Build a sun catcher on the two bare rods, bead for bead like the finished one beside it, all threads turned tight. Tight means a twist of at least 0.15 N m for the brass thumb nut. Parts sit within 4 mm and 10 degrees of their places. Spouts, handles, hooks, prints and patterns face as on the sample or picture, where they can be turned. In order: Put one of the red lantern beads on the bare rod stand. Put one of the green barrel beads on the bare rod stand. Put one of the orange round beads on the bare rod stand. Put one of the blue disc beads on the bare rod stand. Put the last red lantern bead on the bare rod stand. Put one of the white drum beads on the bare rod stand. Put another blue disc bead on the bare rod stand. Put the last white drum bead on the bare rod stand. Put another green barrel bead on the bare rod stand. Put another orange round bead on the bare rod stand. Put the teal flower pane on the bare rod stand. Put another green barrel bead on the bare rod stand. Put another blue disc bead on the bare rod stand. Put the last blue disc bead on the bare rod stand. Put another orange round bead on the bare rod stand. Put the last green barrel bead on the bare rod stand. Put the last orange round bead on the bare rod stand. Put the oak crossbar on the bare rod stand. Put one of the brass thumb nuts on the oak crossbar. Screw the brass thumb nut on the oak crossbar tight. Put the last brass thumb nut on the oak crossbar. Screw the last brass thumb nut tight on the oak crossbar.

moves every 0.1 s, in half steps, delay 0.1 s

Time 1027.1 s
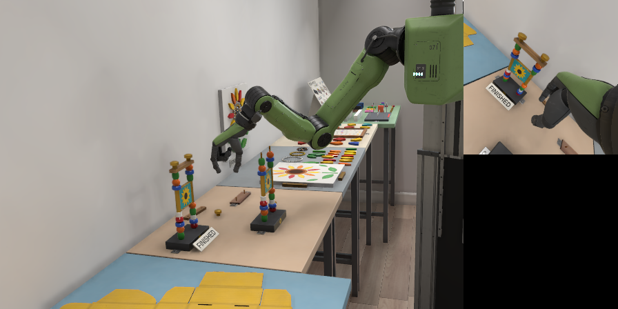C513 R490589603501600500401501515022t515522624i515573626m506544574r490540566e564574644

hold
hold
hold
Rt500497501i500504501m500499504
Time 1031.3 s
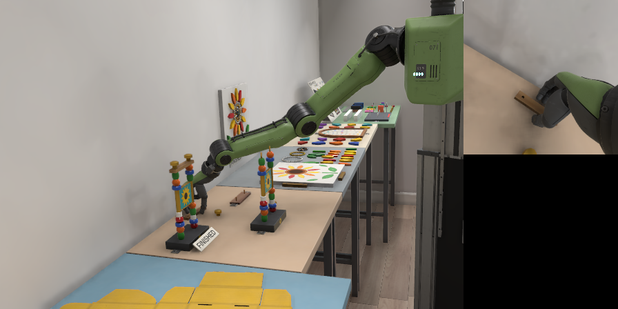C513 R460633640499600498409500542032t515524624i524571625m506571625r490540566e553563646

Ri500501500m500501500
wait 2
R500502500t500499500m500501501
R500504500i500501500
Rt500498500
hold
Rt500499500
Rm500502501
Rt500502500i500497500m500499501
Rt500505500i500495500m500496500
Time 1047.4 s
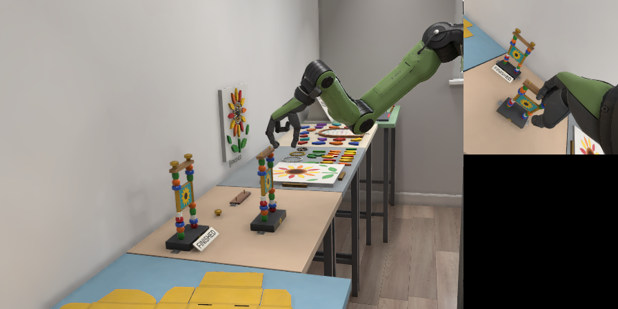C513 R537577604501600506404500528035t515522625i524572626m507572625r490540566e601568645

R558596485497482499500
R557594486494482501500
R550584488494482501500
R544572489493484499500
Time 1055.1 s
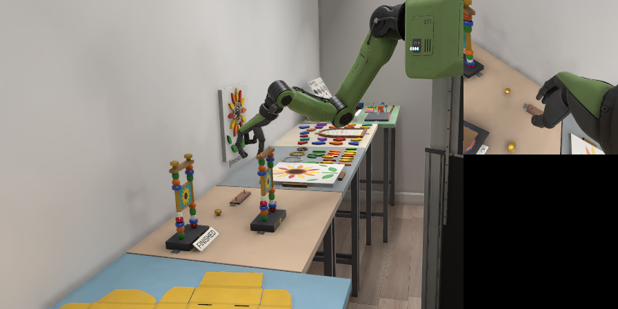C513 R510589647500600500408500539035t515522625i524572626m507572625r490540566e590563680

hold
hold
hold
hold
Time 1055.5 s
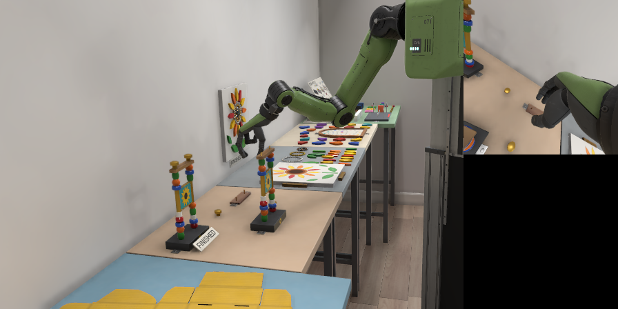C513 R510589647500600500408500540035t515522625i524572626m507572625r490540566e590563680

R508514498502492499500t500495500i500505500m500505500
R517530497504484500500
R530546497506476499500
R536556496508468498500
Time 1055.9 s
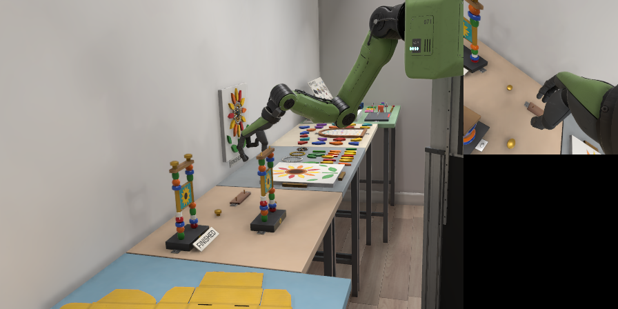C513 R514594647501600503405500530044t515517625i524577626m507576625r490540566e595565682

R540564494508464498500
R542566493508464498500
R542566493506464499500
R542568493506466499500
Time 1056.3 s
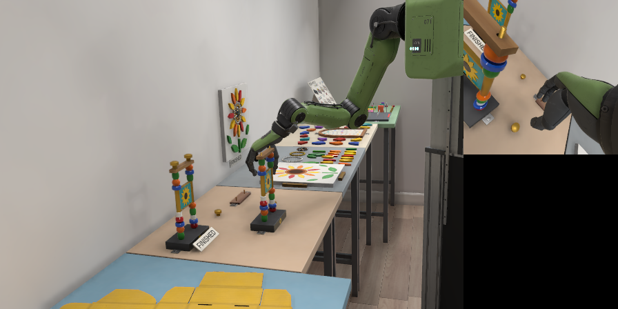C513 R522608646500600509400500505045t515517625i524577626m507576625r490540566e606567685

R536568494506470499500
R528566496504474500500
R515556498503482501500
R508542498500490500500
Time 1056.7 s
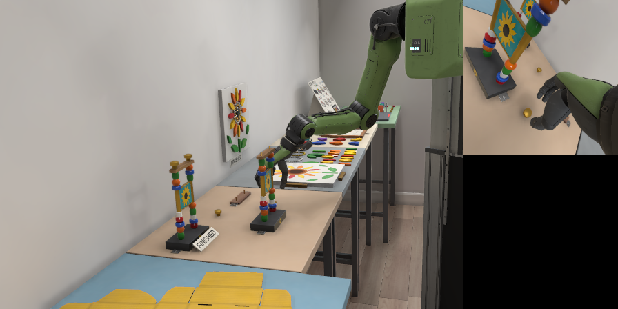C513 R528622646499599513401500486045t515517625i524577626m507576625r490540566e613569685

R501522497
R500508500500498500500
R500500500
hold
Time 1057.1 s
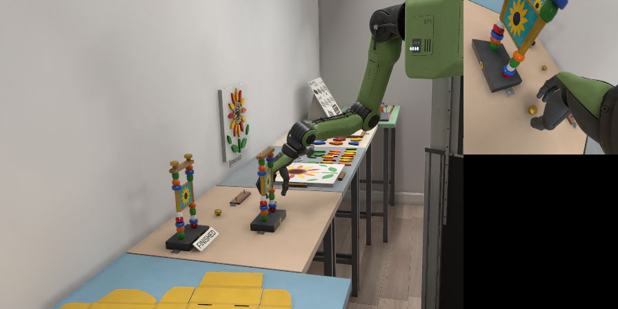C513 R528624646498599512401500485045t515517625i524577626m507576625r490540566e614569685

R500502500t500506500i500494500m499496500
R494518501t500507500m499495500
R489536501500498500500i500494500m500495500
R491538500500496500500t500505500i500493500m500495500
R497532502500496500500t500505500i500493500m500495500
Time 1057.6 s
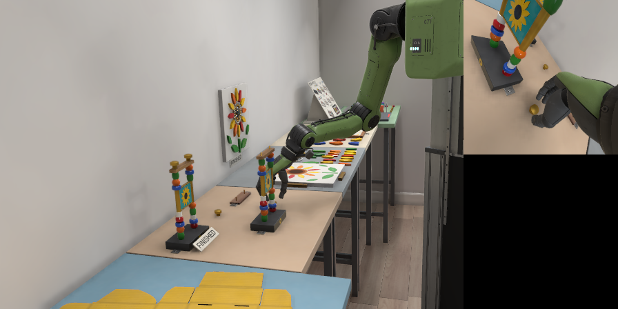C513 R526628646499599512401501484033t515523625i524571626m506571625r490540566e613570683

Rt500505500i500493500m500495500
R501506502t500505500i500493500m500495500
Rt500505500i500493500m500495500
R500500500t500500499i499498500m500495500
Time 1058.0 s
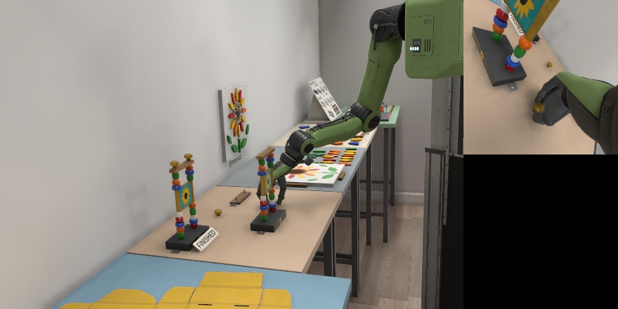C513 R526631646498599512402500482020t515528625i524562626m506565625r490540566e613570682

Rt500500499i499499499m500495500
Rt501503500i499496499m500499500
Rt501510498i499493498m500499499r500500499
Rt501515497i499492498m500497498r500500497
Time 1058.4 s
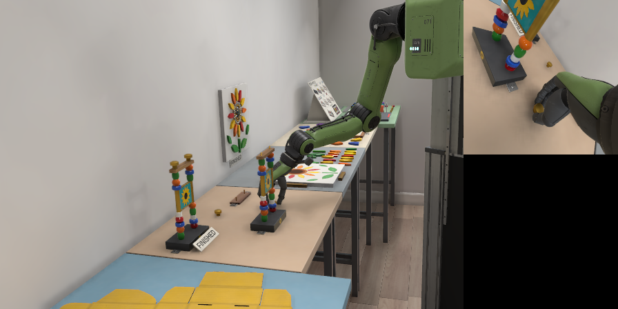C513 R526631646498599512402501482019t515527625i524561626m506562626r490540566e613570682

R500498500
R499484498500502500500i499492498m500496498r500500497
R499466498500504500500m500495498r500500497
R498440497500508500500
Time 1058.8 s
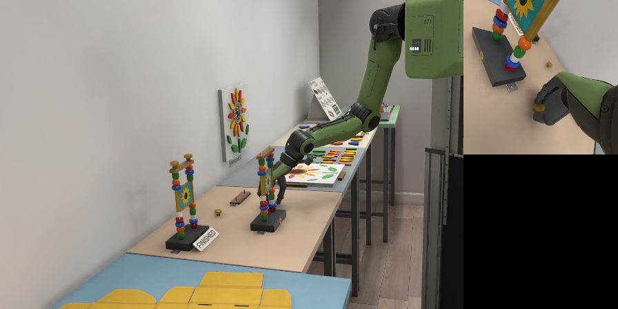C513 R526628646498599512401500484017t514529625i525560626m506562625r490540562e613569683

R496420493501510502500r500500497
R493404483503508501500t502513496i498492497
R491398475504504500500r500501497
R490396469505500502500t503515496i498491497m499494497
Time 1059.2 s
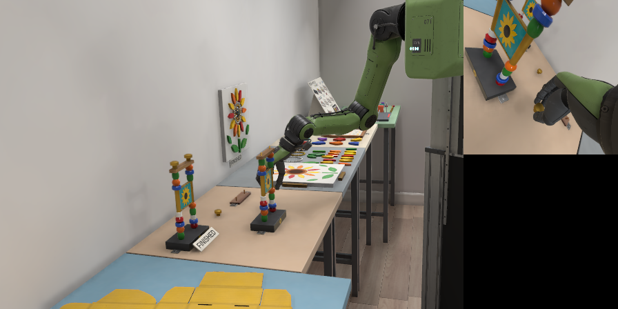C513 R525613644498599513401500489017t514529625i525560626m507562625r490540559e609568684

R490396466505498502500t503516496m499493497r500501498
R489396465505496502500r500501499
R489398465503496501500i498490497r500501499
R491398464503496501500r500501499
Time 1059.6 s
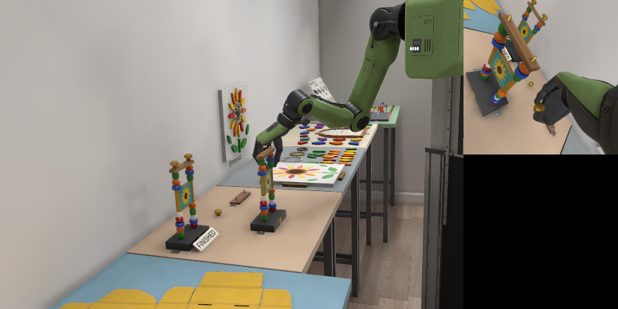C513 R523589637497599517401499487016t514530625i525560626m506562625r490542557e600568677

R492398461501494502500
R495404450499490498500
R500418438495488496500
R503444436493486495500
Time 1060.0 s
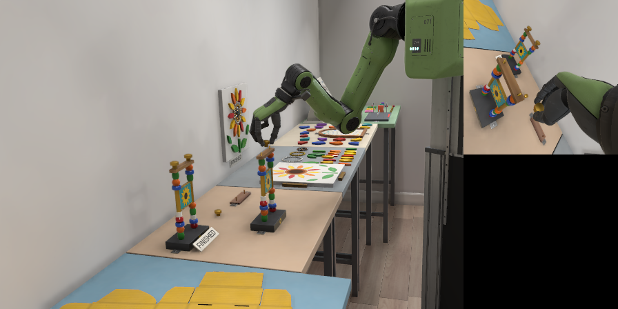C513 R522571629496599516402499482016t514530625i525560626m506561625r490543556e589567664

R504472442494486497500
R504502463496490497500
R503518485497494499500
R501518497
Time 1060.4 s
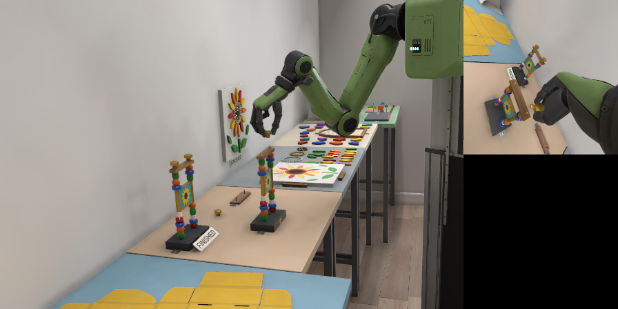C513 R522567619497599512404501474016t514530625i525560626m506561625r490543556e588568656

hold
R502502499
hold
hold
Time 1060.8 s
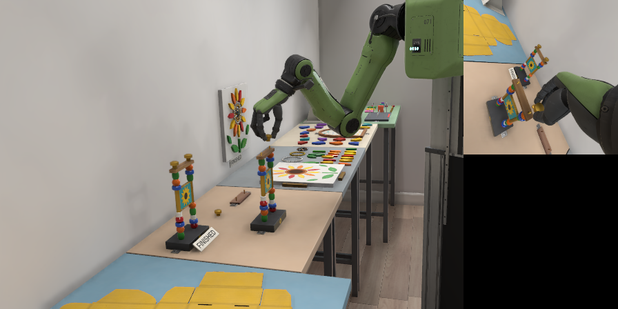C513 R522569619497599512404500473016t514530625i525560626m506561625r490543556e589568656

R500500500499502498500
R500502500497504499500
R500502500497506499500
R503504501497506499500
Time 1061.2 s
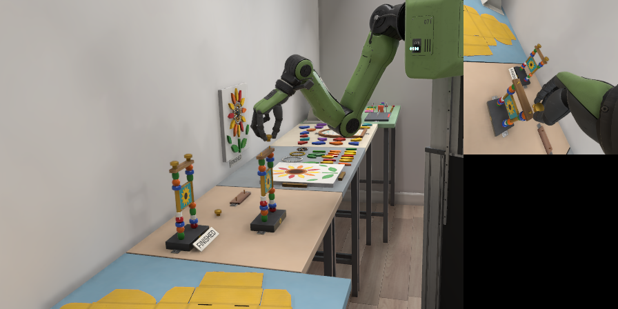C513 R522569618498599511403500475016t514530625i525560626m506561625r490543556e589568656

R501502502496506497500
R501502502496506497500
R500504500497506499500
R503508501497504499500
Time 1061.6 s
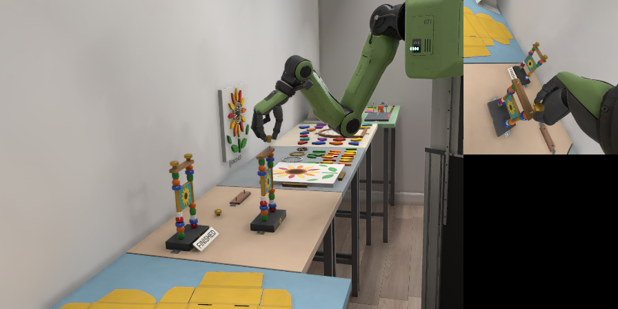C513 R523570619499600509402501479016t514530625i525560626m506561625r490543556e589568656

R504512500t503516495m500495498r500501500
R504514500500498500500
R503514498
R502514499
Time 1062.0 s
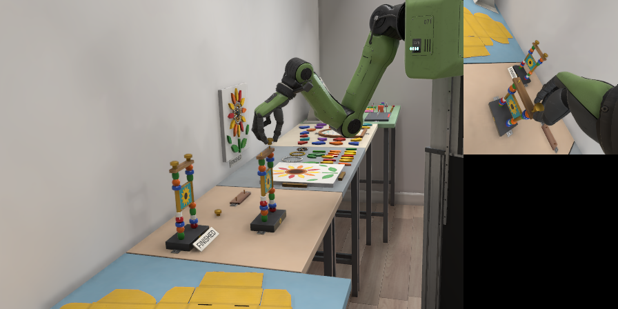C513 R523572619500600508402501480016t514530624i525560626m506562625r490543556e591569657

R499512498
R500514500
R500514500
hold
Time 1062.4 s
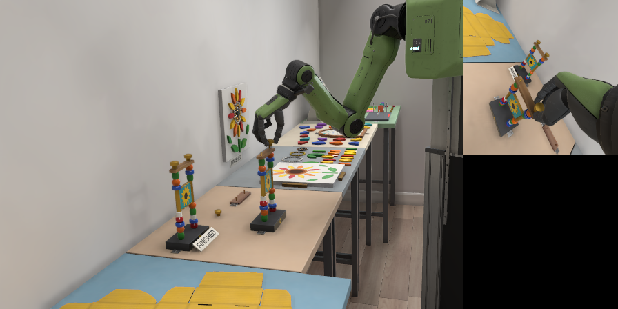C513 R524573619499600508402501479016t514530624i525560626m506561624r490543556e592569658

Rt503513497m500496499
Rt503514496
R497498499498500501500
R497500499494506501500
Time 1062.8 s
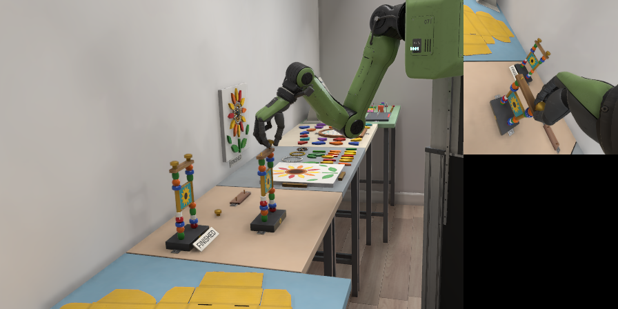C513 R524575619500600508402502480011t515531624i524556625m506559624r490543556e593570658

R496498500489514501500t502514496m500498499
R497498502487522501500
R497498502484526500500
R497498502482528501500
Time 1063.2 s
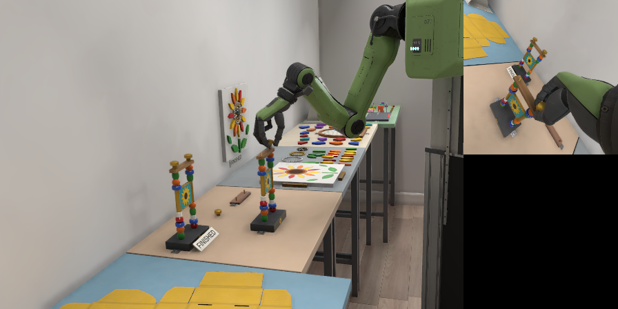C513 R524575619501600499400501493011t515532624i524556625m506559624r490543556e594570660

R497498502480528502500
R497498502480526502500
R497498502482524501500
R497498502485520502500
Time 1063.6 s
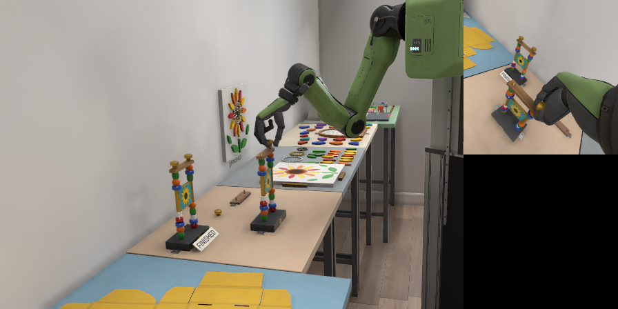C513 R524575619499599486401500511011t514532624i524556625m506559624r490543556e595570662

R497498502488516502500
R496498500492510502500
hold
hold
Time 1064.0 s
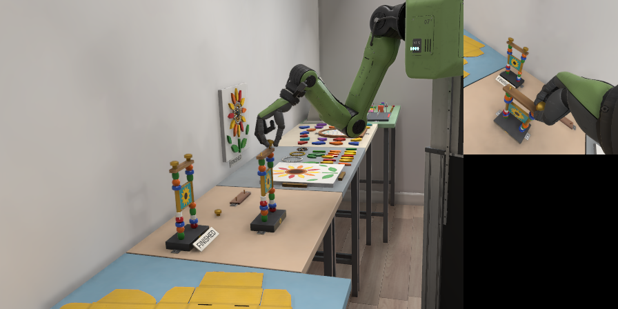C513 R524575619497598481402501518011t514532624i524556625m506559624r490543556e596570663

R496496500t502511497i499496499
Rt500504499i500499500m500499500
Rt500499500i500501500m500501500
R496496497501498502500t500498500i500502500m500502500
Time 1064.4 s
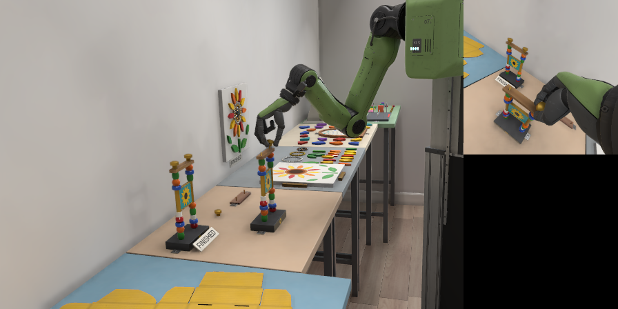C513 R524575619497598481402501519013t514530624i524557626m506559624r490543556e596570664

R499498494507488501500t500498500i500504500m500504500
R500500488515478498500t500497500i500505500m500505500
R501500486520470498500t501493500i500511500m500509501r500498504
R501498486520468498500t501494500i500510500r500497506
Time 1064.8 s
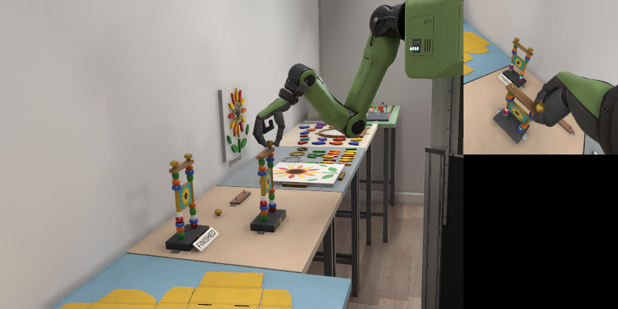C513 R524574617499599489400500505024t514526624i524563625m506567625r490543557e594570660

R502500487519468501500t501498500m500505500r500497507
R507498487517470502500m501501500r500499505
R525498479510472501500r500500504
R540498473504476500500
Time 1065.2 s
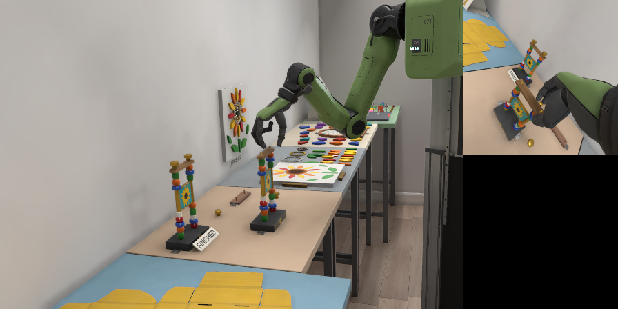C513 R526574615500600500401500484032t515523624i524570625m506570625r490540564e595570656

R534502488500488500500
R514500508500502500500
R494500517500510500500
R481500520500512500500
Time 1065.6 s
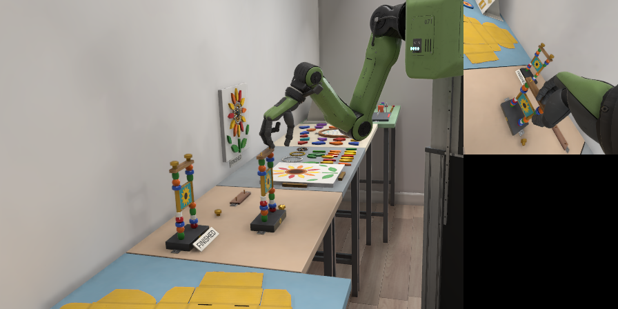C513 R529574615500600500402500481032t515523624i524570625m507570625r490540566e597571657

R481502531500518500500
R491500544500524500500
R506500543500520500500
R509498529500514500500
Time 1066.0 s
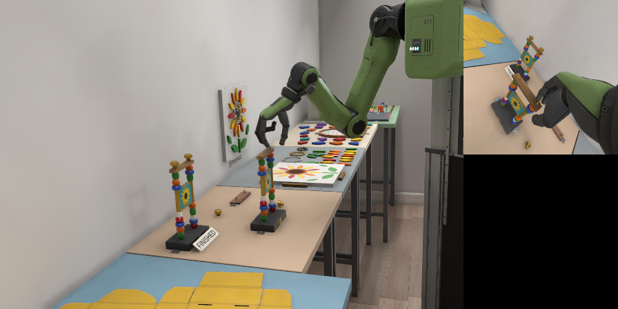C513 R528574623500600500400500495032t515523624i524570625m507570625r490540566e596570664

R476500514500512500500
R440500504500512500500
R441502489500504500500
R469500481500494500500
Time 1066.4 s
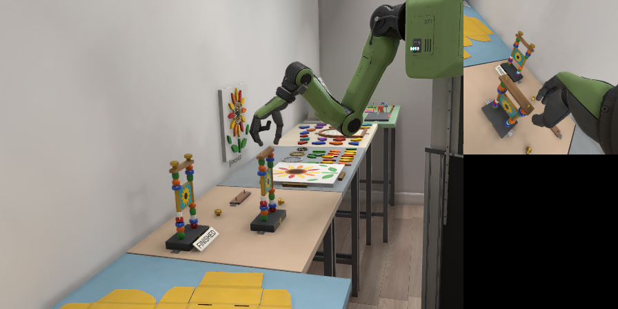C513 R519575623500600500400500501032t515523624i524570625m507570625r490540566e590568663

R498500480500490500500
R513498483501490502500
R514498480500488500500
R507500475500486500500
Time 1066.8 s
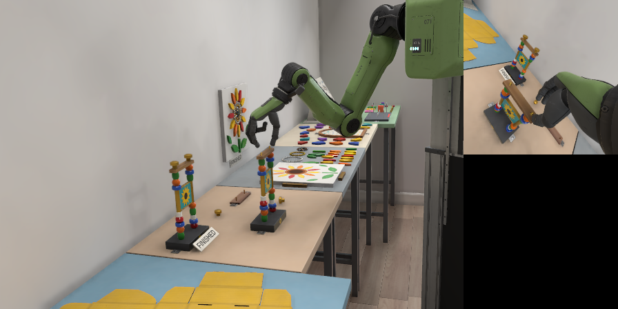C513 R521574619500600500400500492032t515523624i524570625m507570625r490540566e591569660

R494500473500488500500
R493502476500490500500
R532500475500484500500
R574500477500478500500
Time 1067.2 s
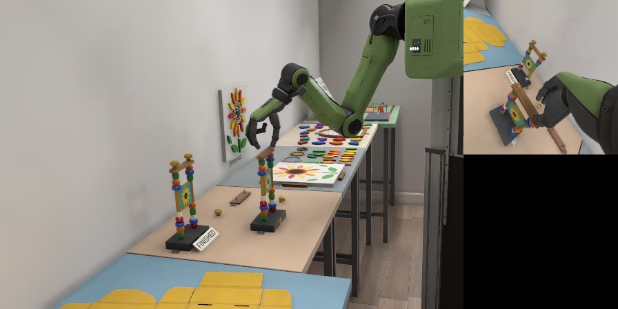C513 R524575614500600500402500482032t515523624i524570625m507570625r490540566e592569655

R565500493500486500500
R530500508500500500500
R504500511
hold
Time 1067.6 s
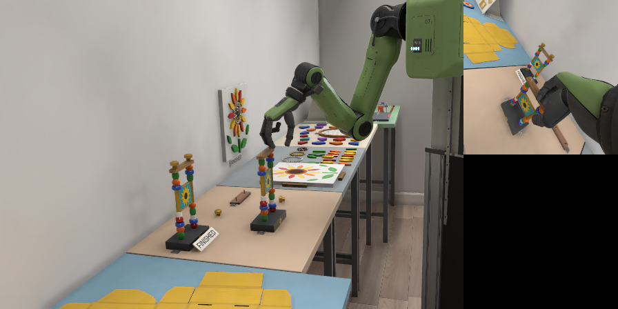C513 R530574615500600500402500480032t515523624i524570625m507570625r490540566e598572656

R498500501500502500500
hold
hold
R490500506500504500500
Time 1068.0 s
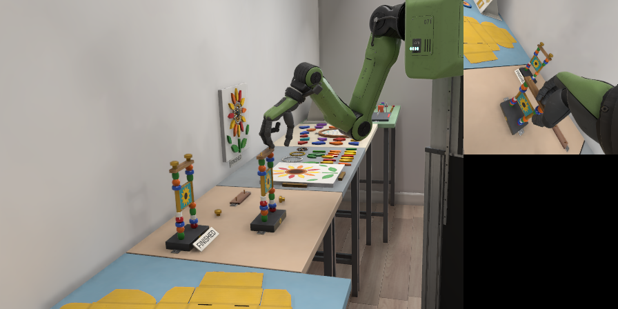C513 R530574615500600500402500480032t515523624i524570625m507570625r490540566e598572657

R480502514500510500500
R480500530500518500500
R491500544500524500500
R506500543500520500500
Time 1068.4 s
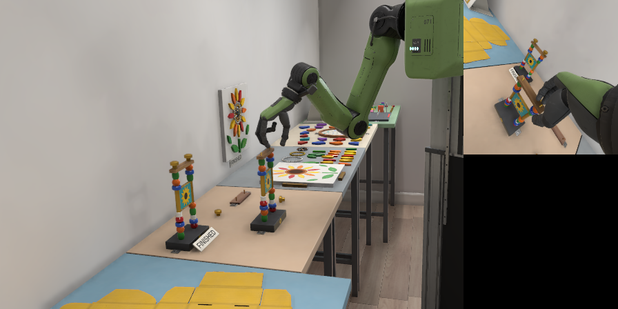C513 R527575620500600500400500491032t515523624i524570625m507570625r490540566e596570661

R509500529500512500500
R477500515500510500500
R440500504500512500500
R440500490500504500500
